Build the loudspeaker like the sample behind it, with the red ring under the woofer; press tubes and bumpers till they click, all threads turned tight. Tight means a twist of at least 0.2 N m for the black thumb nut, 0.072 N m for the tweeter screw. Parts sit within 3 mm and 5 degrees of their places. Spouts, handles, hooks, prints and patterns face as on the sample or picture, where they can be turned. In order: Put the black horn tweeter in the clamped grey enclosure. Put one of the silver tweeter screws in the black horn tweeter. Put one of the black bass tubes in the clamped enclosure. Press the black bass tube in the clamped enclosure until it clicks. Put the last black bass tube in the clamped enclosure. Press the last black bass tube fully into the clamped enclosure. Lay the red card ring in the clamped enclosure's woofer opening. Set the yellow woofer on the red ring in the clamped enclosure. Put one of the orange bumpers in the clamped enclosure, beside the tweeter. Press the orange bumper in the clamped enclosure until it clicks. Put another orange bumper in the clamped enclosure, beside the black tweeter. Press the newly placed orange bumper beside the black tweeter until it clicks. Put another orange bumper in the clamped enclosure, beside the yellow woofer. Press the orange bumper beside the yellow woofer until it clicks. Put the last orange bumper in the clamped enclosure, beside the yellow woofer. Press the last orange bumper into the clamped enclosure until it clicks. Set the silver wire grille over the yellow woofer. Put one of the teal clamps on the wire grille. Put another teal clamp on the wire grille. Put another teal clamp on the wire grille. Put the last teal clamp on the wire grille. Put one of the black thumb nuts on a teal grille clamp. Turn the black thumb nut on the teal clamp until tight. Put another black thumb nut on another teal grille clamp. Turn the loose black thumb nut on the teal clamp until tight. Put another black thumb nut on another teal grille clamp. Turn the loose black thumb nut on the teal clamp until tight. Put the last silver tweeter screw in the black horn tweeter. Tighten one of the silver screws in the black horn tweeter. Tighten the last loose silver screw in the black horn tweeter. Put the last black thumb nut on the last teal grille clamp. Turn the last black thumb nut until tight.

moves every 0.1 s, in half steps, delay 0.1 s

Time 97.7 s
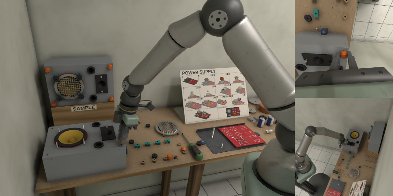C527 R481633422482598491544500410020e547512394

hold
R500502500
R499504499
R499506499
R500506500500496500500
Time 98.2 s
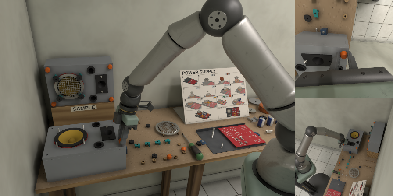C527 R481633422482598491544500410020e547512394

R500506500500484500500
R500506500499470501500
R500504500499464501500
R501502501500464500500
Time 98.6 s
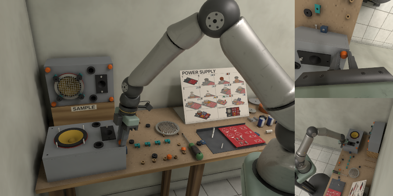C527 R481635422483598487560500420020e547514398

R500504500500466500500
R500506500500468500500e499508523
R500504500500480500500
hold
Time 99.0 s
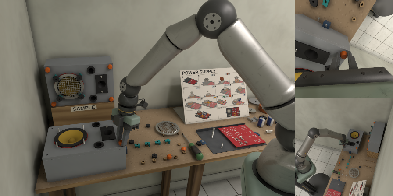C527 R481636422487598484577500436020e546515402

hold
R500500500500500500510
R500500500500500500509
hold
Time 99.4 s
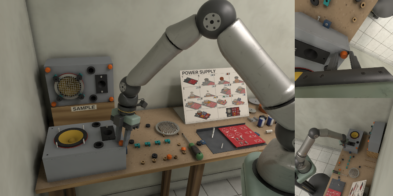C527 R481636422487598484577500436030e546515402

hold
R500498500
R497490497
R495482494
R493480493
R495484494
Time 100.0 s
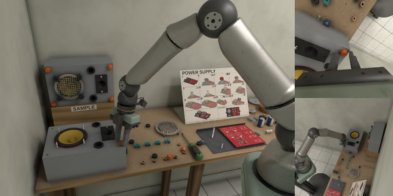C527 R480633421487598484577500436029e547514400

hold
R499498499
R499500499500500500471
hold
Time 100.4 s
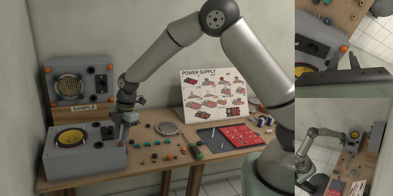C527 R480631421487598484577500436029e547514400

hold
hold
hold
R500508500
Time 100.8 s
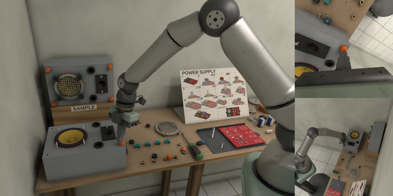C527 R480632421487598484577500436000e547514400

R503518500
R503524500
R503530500
R503538500
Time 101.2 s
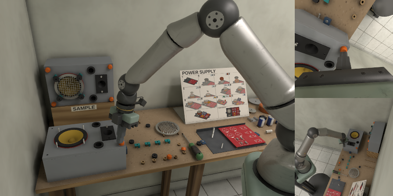C527 R480633421486598484577501436000e547514400

R503542500
R503544500
hold
hold
R503548500
R503550500
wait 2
R501524499
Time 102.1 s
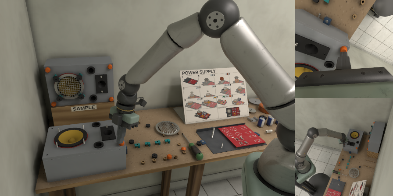C527 R480633421486598484577501436000e547514400

R501498501
R504484502499500501500
R511472503497502506510
R538476511491508511507
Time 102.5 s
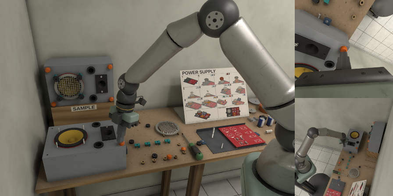C527 R480632421486598483577500436000e548514400

R567486522487514518518
R585502530485514519500
R594520530487510515508
R594532530487508512500
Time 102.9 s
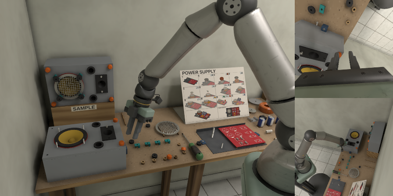C527 R493629425473594477571503429027e561507407

R591538530487510512500
R588546530487510512500
R585554527487508512500
R578560525487508512500
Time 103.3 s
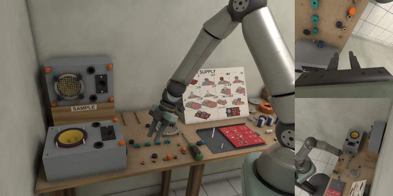C527 R516639432461587470564502423029e577509427

R567564522487508512500e560556597
R548562516488506511500
R529554511490506510500
R513540505
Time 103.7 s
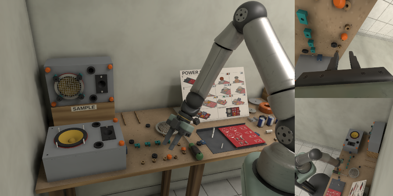C527 R529652436452580464560500420029e588522446

R506526503
R503514500
hold
hold
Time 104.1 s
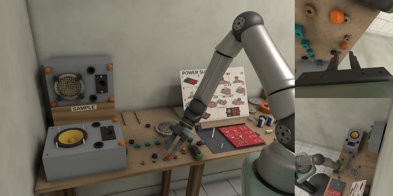C527 R531657437450579464559500419029e589525449

hold
R500514500
R500528500
R500528500
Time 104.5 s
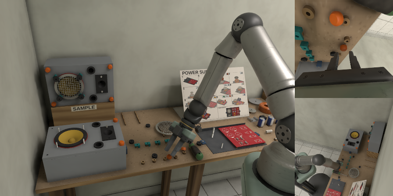C527 R531660437450579464559500419029e589528451

R501522499
R501514499
hold
hold
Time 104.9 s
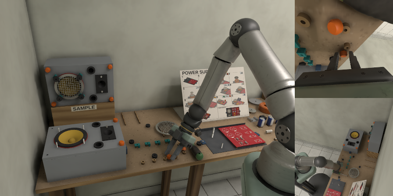C527 R531663437450579464559500419029e589531453

R499498501500500500471
hold
R500500500
hold
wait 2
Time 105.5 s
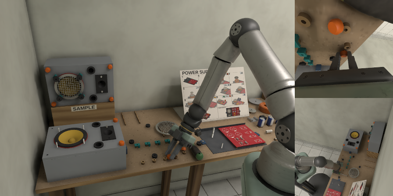C527 R531663437450579464559500419020e589531453

R500486500
R497468500
R484446501500506500500
R469430502501512499500
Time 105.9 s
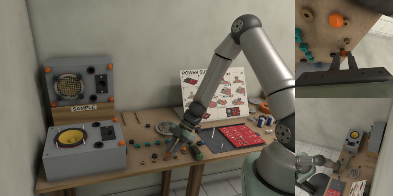C527 R529656437450579465557500418020e588525448

R448426502502514496500
R429430503500516497500
R416440504501516499500
R412446505501516499500
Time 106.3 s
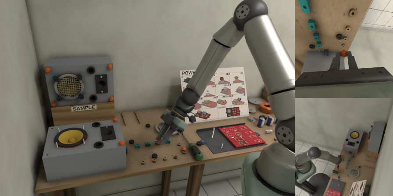C527 R517642438448580471548499413020e584515438

R406454505501514499500
R405458507500514500500
R402462506500514500500
R402466506500512500500
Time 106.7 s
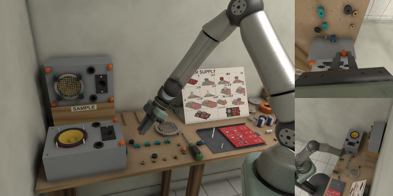C527 R493631439446581478537499407020e572511426

R401470505501512501500
R401474505503512500500
R401476505501512499500
R399478506500512500500
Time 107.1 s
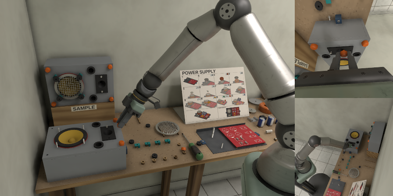C527 R471625440445581483529500404020e559513419

R398480508501512501500
R399484506501514501500
R398486505501514501500
R396490506500514503500
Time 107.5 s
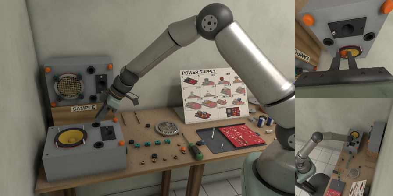C527 R448621442443581489520500402020e546521412

R396494506500514503500
R398498508500514503500
R398504508500514503500
R398510508501516504500
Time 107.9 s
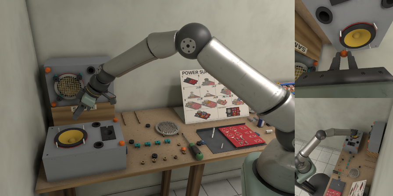C527 R425620443441581494509500400020e532536406

R403520508501518504500
R413530507500520503500
R438540506500516503500
R460542504501512504500
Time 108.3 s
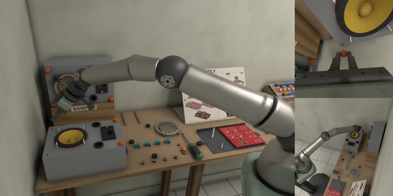C527 R406626444440580502496500400020e521559404

R481534504
R494524503
R500512503
hold
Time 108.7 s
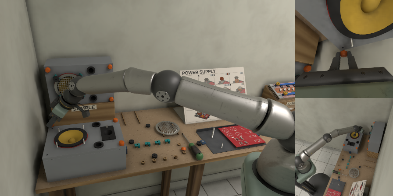C527 R404632444439579504494500400020e519565404

hold
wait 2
R501506501
R501510501
R500510500500504500500
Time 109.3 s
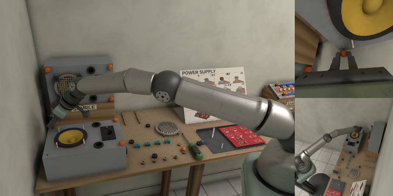C527 R404633445439579504494500400020e519565404

R500506500500508500500
R500504500500510500500
R500504500500510500500
R500504500500508500500
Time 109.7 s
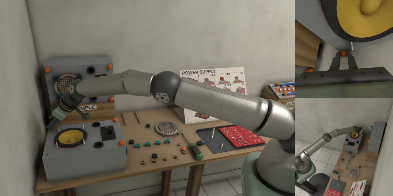C527 R404634445439579508488500401020e519565402

R500504500500508500500
hold
hold
hold
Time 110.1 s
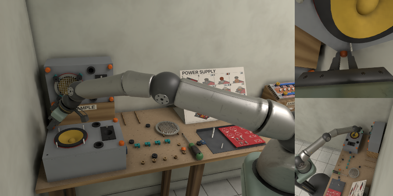C527 R404635445439579511483500401020e518565401

R500500500500500500510
R500500500500500500509
hold
hold
R500494500
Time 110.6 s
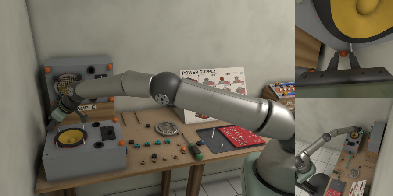C527 R404635445439579511483500401029e518565401

R497486500
R496480501
R496482501
R496488501
